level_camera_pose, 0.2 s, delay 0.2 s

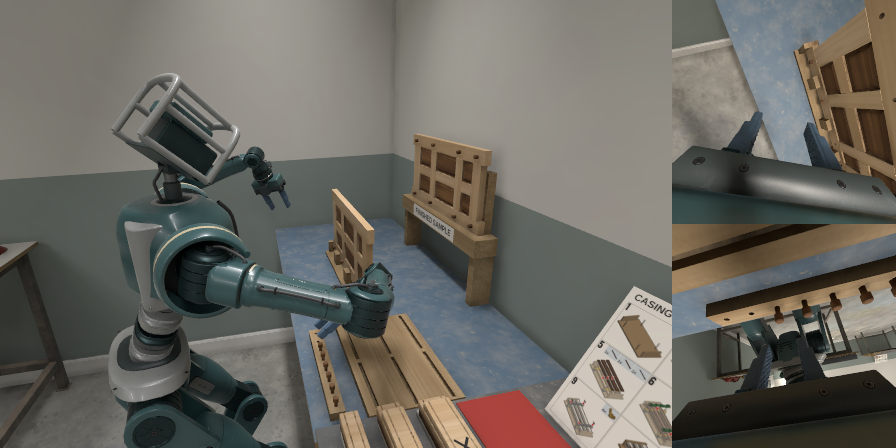R -60 602 875, -75 64 -16, 21 0 -98, 35. L -225 398 1378, 31 91 27, 92 -21 -34, 59. Base. Camera 692, -1 33 94, 100 3 0
R485651469425564484521500402035 L444599594531591527592479466059 B500500500

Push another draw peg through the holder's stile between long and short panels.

R485659468425564483521500402024
